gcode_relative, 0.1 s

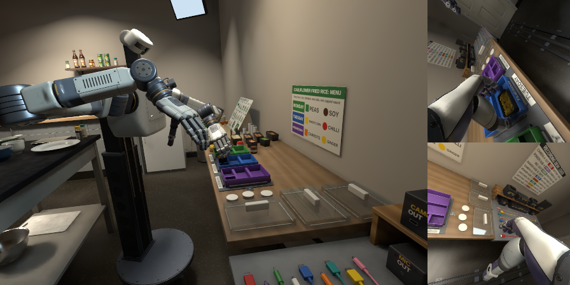R 440 -420 231, 0 0 -100, 98 -18 0, 96, tips 15 -12 123, 21 106 124, 4 106 125, -13 107 122, -28 104 102. L 454 -24 66, 33 11 -94, -33 95 0, 71, tips 15 -3 124, 21 -89 125, 4 -90 125, -12 -87 122, -28 -89 109. Base. Camera 667 -1004 400, -24 93 -27, 97 23 -7

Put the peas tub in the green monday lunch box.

T2 G91 G1 X7.8 Y14.1 Z4.7 A0.2 B0.2 C0.5 S72.0
